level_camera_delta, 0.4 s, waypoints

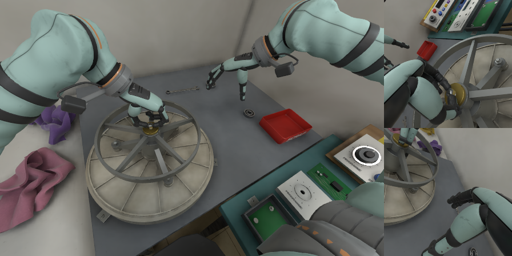R 122 239 352, 0 100 0, -90 0 44, 81, tips 13 -10 103, 20 89 104, 5 90 105. L -68 282 239, 0 100 -1, -99 0 -15, 4, tips 14 -25 90, 15 -48 92, 6 -36 62. Base. Head -30 38. Camera 434, 8 75 65, 99 -11 0

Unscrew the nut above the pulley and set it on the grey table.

R499500500500500500500t500500500i500500500m500500500 L497500499500392501496t501492497i502508495m500500496 B500500500 E499500
